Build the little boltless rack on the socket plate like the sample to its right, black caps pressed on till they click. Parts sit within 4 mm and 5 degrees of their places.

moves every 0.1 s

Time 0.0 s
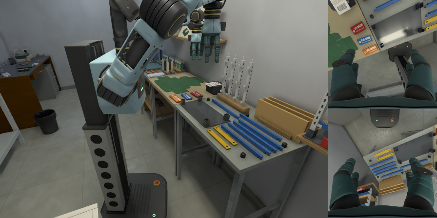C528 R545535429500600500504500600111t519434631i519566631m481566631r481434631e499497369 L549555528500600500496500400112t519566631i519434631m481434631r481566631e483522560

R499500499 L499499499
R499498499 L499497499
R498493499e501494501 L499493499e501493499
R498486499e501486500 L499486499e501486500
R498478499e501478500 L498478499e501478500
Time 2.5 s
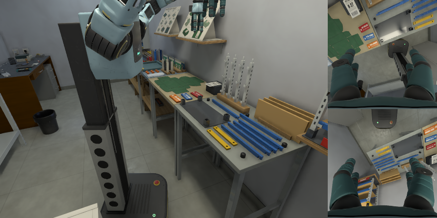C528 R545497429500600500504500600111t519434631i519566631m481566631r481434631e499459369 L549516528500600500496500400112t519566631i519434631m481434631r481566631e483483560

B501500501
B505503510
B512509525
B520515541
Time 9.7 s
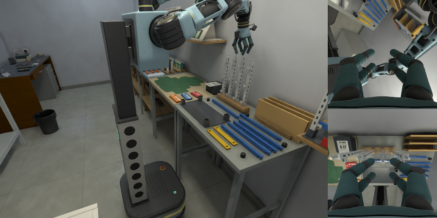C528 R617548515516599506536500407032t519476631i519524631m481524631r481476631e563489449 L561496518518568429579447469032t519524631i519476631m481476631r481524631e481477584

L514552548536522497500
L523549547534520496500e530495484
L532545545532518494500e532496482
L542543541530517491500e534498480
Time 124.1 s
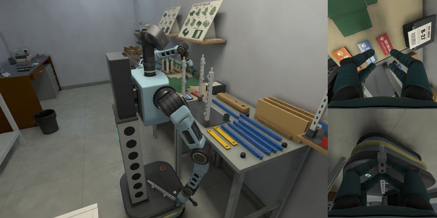C528 R518769428471593524437500423012t519486630i519514630m481506627r481495627e541642406 L550601572529595510596471499032t519524631i519476631m481476631r481523631e467571595

R512499490
hold
hold
hold
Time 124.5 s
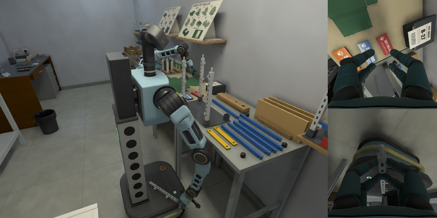C528 R521769426471593524437500423012t519486630i519514630m481506627r481495627e541642405 L550601572529595510596471499032t519524631i519476631m481476631r481523631e467571595

hold
Rt500508497i500488496m500493497r500507497
Rt500501500i500501500m500499500r500499500
Rt500498500i500502500m500502500r500498500
Rt500496500i500504500m500504500r500496500
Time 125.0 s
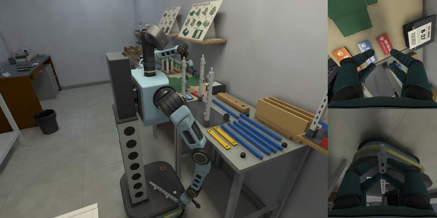C528 R521769426471593524437500423016t519484630i519517631m481507628r481492628e541642405 L550601572529595510596471499032t519524631i519476631m481476631r481523631e467571595

Rt500493500i500505500m500509501r500491501
Rt500493500i500505500m500511502r500489502
Rt500497501m500510503r500489503
Rm500508502
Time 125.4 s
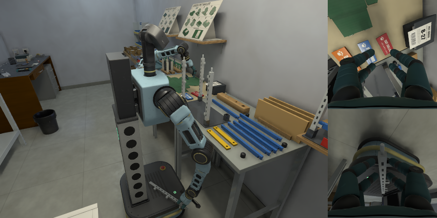C528 R521768426471593524437500423027t519478631i519521631m481518630r481482630e541642405 L550601572529595510596471499032t519524631i519476631m481476631r481523631e467571595

R500501500501500501500m500505502r500495502
R500502500502500502500r500497501
R501504499503500504500
R501504499504500504500m500501500
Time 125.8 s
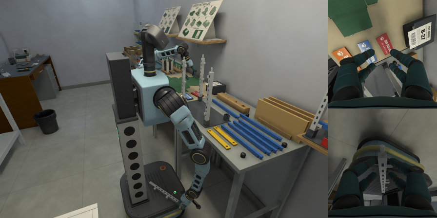C528 R522769426468591526437500423027t519478631i519522631m481521631r481479631e540643406 L550601572529595510596471499032t519524631i519476631m481476631r481523631e467571595

R501503499503500504500
R500502499
hold
hold
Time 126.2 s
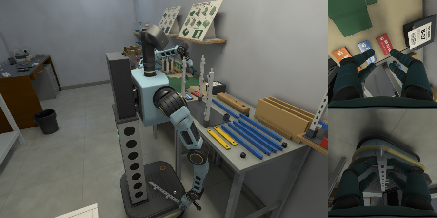C528 R522770425466590528437500423027t519478631i519522631m481522631r481478631e537644407 L550601572529595510596471499032t519524631i519476631m481476631r481523631e467571595

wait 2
Rt500506500i500495500m500496500r500505500
hold
Rt500506500m500496500r500505500
Rt500505500i500495500m500496500r500505500
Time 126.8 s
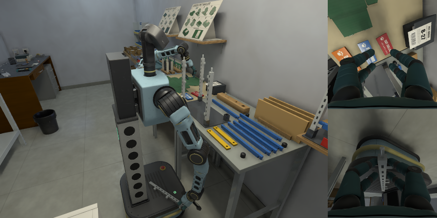C528 R522770425466590528437500423018t519484631i519518631m481518631r481483631e537644407 L550601572529595510596471499032t519524631i519476631m481476631r481523631e467571595

Ri500495500m500496500r500505500
Rt500500499m500496500
Rt500508497i500491497m500492497r500509497
Rt500520490i500473486m500475487r500525486
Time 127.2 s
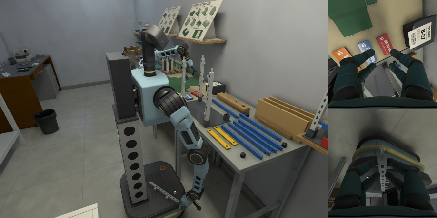C528 R522770425466590528437500423014t519485631i519516631m481514630r481488631e537644407 L550601572529595510596471499032t519524631i519476631m481476631r481523631e467571595

Rt500529484i500462474m500465476r500536475
Rt500525487i500465478m500472482r500528481
Rt500522488i500468480m500474484r500525483
Rt500521490i500469482m500476486r500524485
Rt500520490i500471483m500477486r500523486
Ri500471484m500478487r500522487
Rt500519491i500472484r500521487
R500497500i500472485m500479488e500498497 L499497499
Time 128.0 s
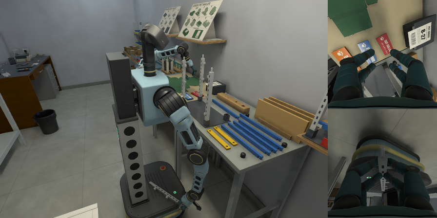C528 R522770425466590528437500422011t519487630i519515631m481510629r481492629e537644407 L550601572529595510596471499032t519524631i519476631m481476631r481523631e467571595

R500493500e500494497 L499493499e501494500
R500488500e500488498 L499488499e501488500
R500483500t500518492e499483500 L499483499e501483500
R500477500r500520488e500478500 L499477499e501477500
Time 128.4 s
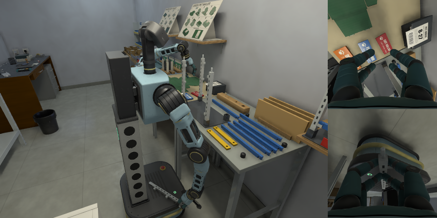C528 R522766426466590528437500423011t518488630i519516631m481505627r481495628e537641407 L550597572529595510596471499032t519524631i519476631m481476631r481523631e467568595

R500472499t500516493i500472485m500486492r500517490e502473498 L499472499e501474500
R500468499i500473486r500516491e507468496 L499468500e502471500
R500466499i500474486m500487493e509467495 L499467500e502471500
R500469500t500515493r500515491e505469497 L500469499e502471500
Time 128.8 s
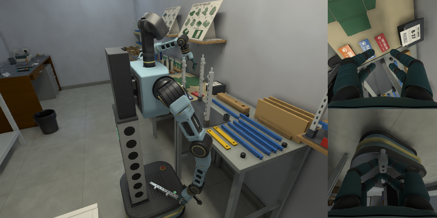C528 R522755425466590528437500423012t518488630i519516631m481505627r481495628e539631405 L550587572529595510596471499032t519524631i519476631m481476631r481523631e467559595

R499471500e502472499 L500471499e501472500
R500472500i500475487e500473500 L499473499e501473500
R500472499e500472500 L499472499e501472500
R500471500e501472500 L499472499e501472500
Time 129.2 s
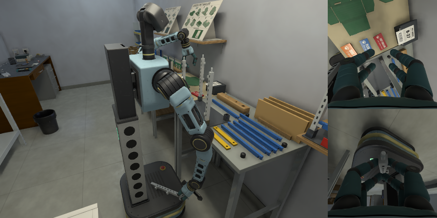C528 R522746426466590528437500423012t518488630i519516631m481505627r481495628e540622405 L550577572529595510596471499032t519524631i519476631m481476631r481523631e467550595

R500471499i500474486e501472499 L499471499e501472500
R500472500e500473500 L499472500e501472500
R500472500e501472500 L499472500e501472500
R499473500e500473501 L499473499e501473500
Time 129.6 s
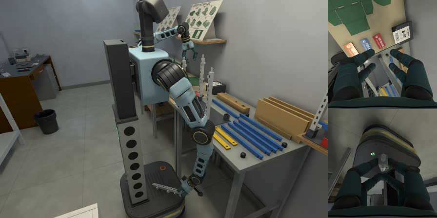C528 R522737426466590528437500423012t518488630i519515631m481505627r481495628e540612405 L550568572529595510596471499032t519524631i519476631m481476631r481523631e467540595

R500474499e499474501 L499473499e501473500
R500474499e498475501 L499474499e501474500
R500473500e499474500 L499473499e501473500
R499472500e501472500 L499472499e501473500
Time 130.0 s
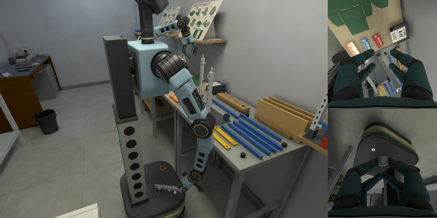C528 R522728426466590528437500423012t518488630i519515631m481505627r481495628e539603405 L550559572529595510596471499032t519524631i519476631m481476631r481523631e467531595

R499473500e500473500 L499473499e501473500
R500473499e500473500 L499473500e501473500
R500473499e500474500 L499473500e501473500
R500473500e500474501 L499473499e501473500
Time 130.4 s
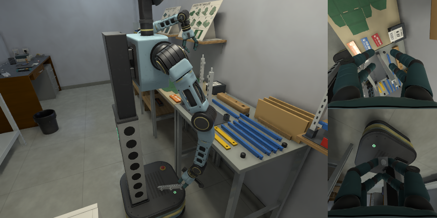C528 R522719425466590528437500423012t518488630i519515631m481505627r481495628e540594405 L550550572529595510596471499032t519524631i519476631m481476631r481523631e467522595

R499473500e500473500 L499473499e501473500
R499473500e500473500 L499473499e501473500
R499472499e501473500 L499472499e501473500
R500473499e499473501 L499473499e501473500
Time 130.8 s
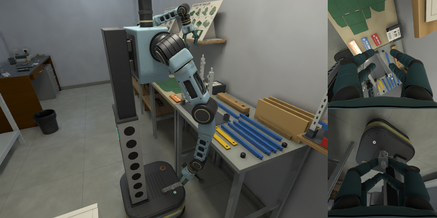C528 R522710425466590528437500423012t518488630i519515631m481505627r481495628e540586405 L550541572529595510596471499032t519524631i519476631m481476631r481523631e467513595

R500473500e499474501 L499473499e501473500
R500475500e496475502 L499475499e500473500
R499478500t500514494i500473485e491479505 L499478499e499474500
R499483500e492484505 L499483500e500480500
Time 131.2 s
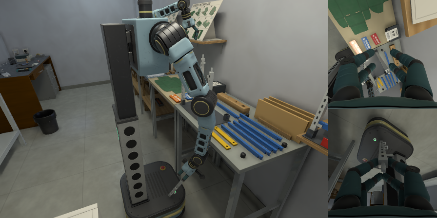C528 R522702426466590528437500423012t519487630i519515631m481505627r481495628e538577406 L550533572529595510596471499032t519524631i519476631m481476631r481523631e467505595

R499489500e495490504 L499489500e500487500
hold
L499497499
hold
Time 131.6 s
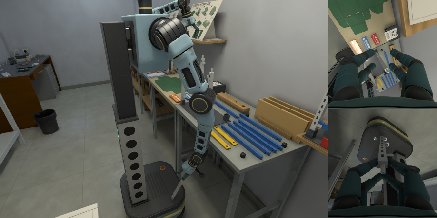C528 R522700426466590528437500423012t519487631i519515631m481505627r481495628e537575407 L550532572529595510596471499032t519524631i519476631m481476631r481523631e467501595

hold
hold
B498500497
B488499484
B475498466
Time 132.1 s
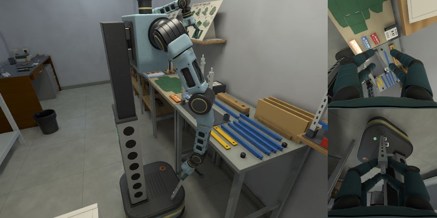C528 R520700424466590528435499424012t519487631i519515631m481505627r481495628e534575405 L551532570529595509596471497032t519524631i519476631m481476631r481523631e467501595

B465498453
B462498449
B467497456
B479498472
